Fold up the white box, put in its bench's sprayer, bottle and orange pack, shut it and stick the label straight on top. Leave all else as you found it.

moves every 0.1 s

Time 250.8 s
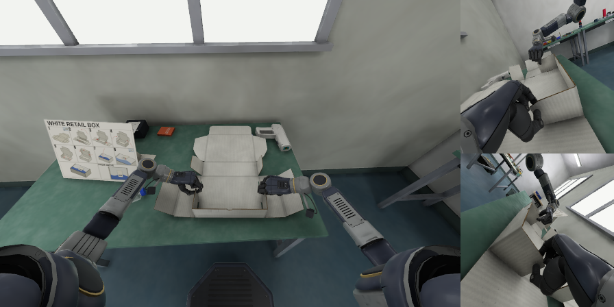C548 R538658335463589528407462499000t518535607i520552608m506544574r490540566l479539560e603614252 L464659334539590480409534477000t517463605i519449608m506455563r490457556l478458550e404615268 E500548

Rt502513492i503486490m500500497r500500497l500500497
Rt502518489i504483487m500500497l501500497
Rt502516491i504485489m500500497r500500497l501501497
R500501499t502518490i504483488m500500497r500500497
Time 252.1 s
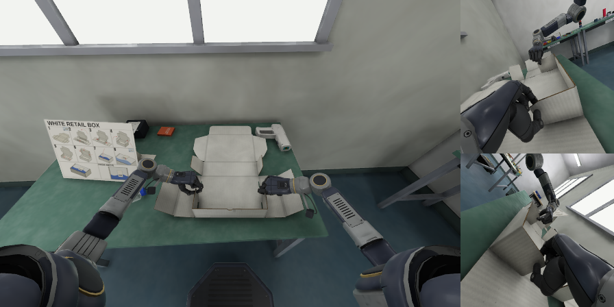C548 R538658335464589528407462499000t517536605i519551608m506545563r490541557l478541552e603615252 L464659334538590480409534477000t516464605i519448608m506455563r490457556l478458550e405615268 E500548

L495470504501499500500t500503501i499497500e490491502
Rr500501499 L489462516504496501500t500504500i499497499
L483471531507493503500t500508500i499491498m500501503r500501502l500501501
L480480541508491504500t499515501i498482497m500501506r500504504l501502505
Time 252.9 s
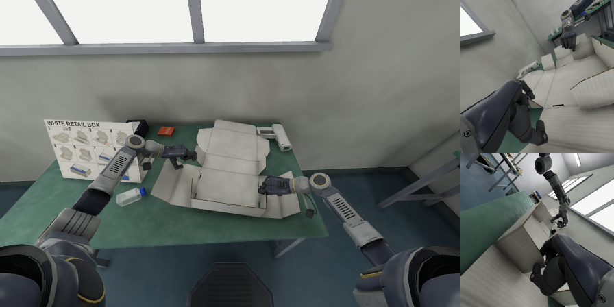C548 R538658335464589528407462499000t518536605i519551608m506545562r490542556l478542551e604615251 L451644365531595506413531462030t515484607i516421607m506456572r490459562l478460557e401604279 E500548

L504525539506487503500t501500499r500500503l500500502e515504514
L512526532505488502500i500502500e517507512
L519515524504491500500r500500502l501500501e515506508
L525502514504494498500r500501501e511506504
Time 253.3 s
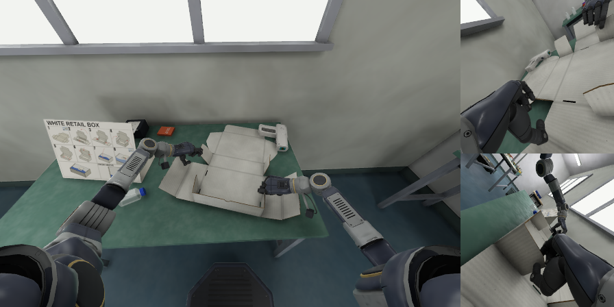C548 R538658335464589528407462499000t518536605i519552608m506545562r490542556l478542551e604615251 L457652378528594516419533451028t516483607i516424607m506457574r490459565l479460559e407606284 E500548

L529492504504497496500r500501501l500500501e508506500
L532491499504499496500i499498501r500501501l500501501
L533496499503500496500
L533505498502500496500i500499500
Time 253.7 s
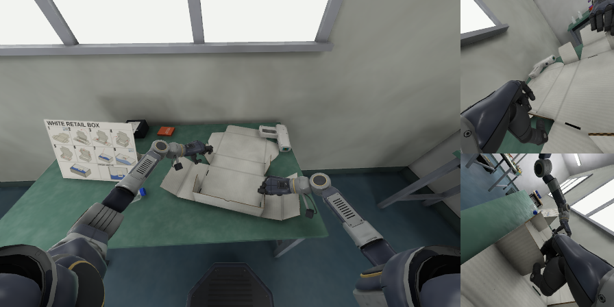C548 R538658335464589529407462499000t518536605i519552608m506545562r490542556l478542551e604615251 L471650379534592521422540451028t516483607i516423608m506457574r490460566l479461560e411609284 E500548

L531511498502500496500
L528517498502500497500
Rt502517491i505481484r500501500 L525523499502500498500
L520527499502500498500e518508503
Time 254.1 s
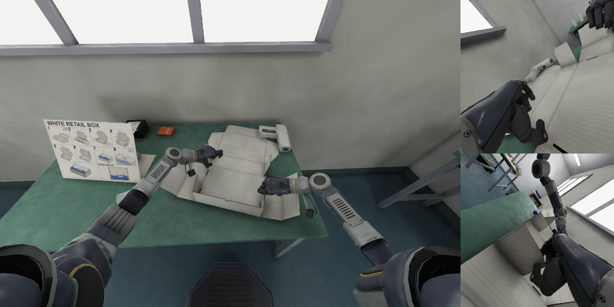C548 R538658335464589529407462499000t518536605i519552608m506545562r490543556l478542551e603615251 L484659379538590524424545453029t516483607i516423608m506457574r490460566l479461560e419614285 E500548

L515530499502500497500e518507502
L509524499
L503512499
L499494499500500501500
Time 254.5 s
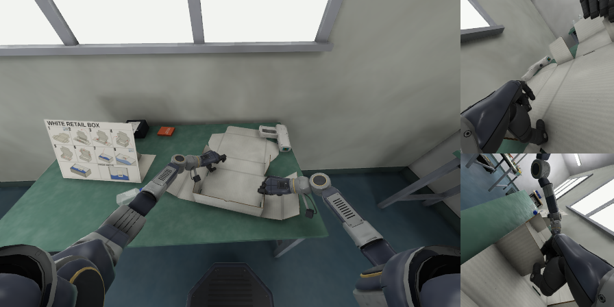C548 R538658335464589529407462499000t518536605i519552608m506545562r490543556l478542551e603615251 L487667379539589525425546453028t516483607i516423608m506457574r490460566l479461560e424616286 E500548

L496479499499500502500
Rt502516492 L491468500498500504500
L484468500496500506500
L479473500496502508500t500498500i500502500e479479510
